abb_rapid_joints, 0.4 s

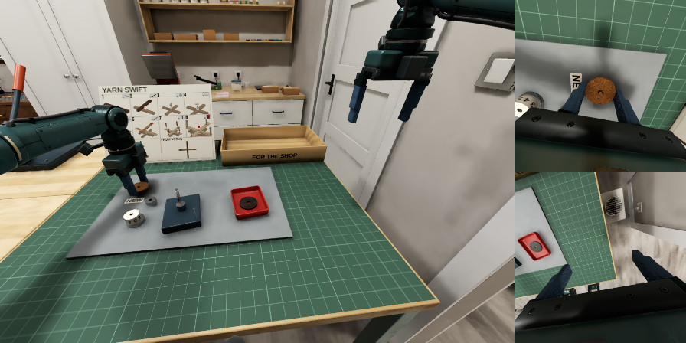R joints 138 39 -124 69 -57 103 -158, 501 -316 259, 1 0 -100, 0 -100 0, 110. L joints 101 31 -110 50 107 -86 99, 614 309 30, 0 0 -100, 99 -13 0, 50. Torso joints 292. Base. Camera 118 -9 381, 84 -8 -54, -10 -99 0
T_ROB_R: MoveAbsJ [138.1,39.1,-123.5,68.5,-57.1,103.0,-157.5], vmax, fine, tool0;
T_ROB_R: g_MoveTo 110.0;
T_ROB_L: MoveAbsJ [101.4,31.2,-110.3,49.7,106.7,-85.5,98.9], vmax, fine, tool0;
T_ROB_L: g_MoveTo 50.5;
Set_torso [292.2];
Set_base [0.0,0.0,0.0];

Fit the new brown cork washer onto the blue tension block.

T_ROB_L: MoveAbsJ [103.2,30.9,-109.5,49.0,106.8,-88.0,98.6], vmax, fine, tool0;
T_ROB_L: g_MoveTo 43.1;
Set_base [-0.1,0.0,0.0];
